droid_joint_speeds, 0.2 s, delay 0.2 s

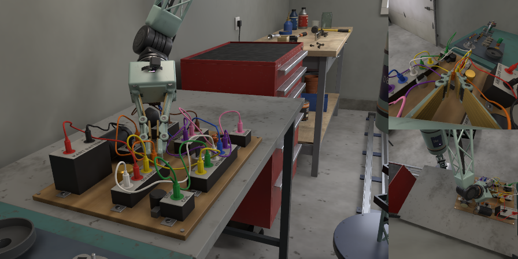R joints 0 66 83 74 55 -143, 961 260 73, 11 79 -60, 99 -13 2, 11. Torso joints 260. Base. Camera 1008 1030 397, -17 -92 -34, -98 20 -5

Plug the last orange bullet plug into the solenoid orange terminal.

[0.00, -0.02, 0.01, 0.00, 0.00, 0.01, 0.87, 0.001, 0.000, 0.000, 0.00]
